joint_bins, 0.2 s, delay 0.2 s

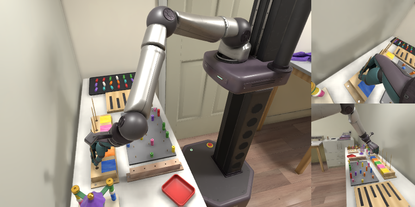R joints -10 77 43 65 82 -72 -28, 687 230 66, 34 12 -93, 39 -92 2, 0, tips 15 39 124, 17 53 126, 7 44 68, -10 41 61, -21 40 55. Torso joints 755. Base. Camera 614 699 611, -23 -78 -59, -96 29 -1

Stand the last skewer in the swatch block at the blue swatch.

128 128 128 128 128 128 128 0 128 128 128 128 128 128 128 128 128 128 128 128 128 128 128 128 128 128 128
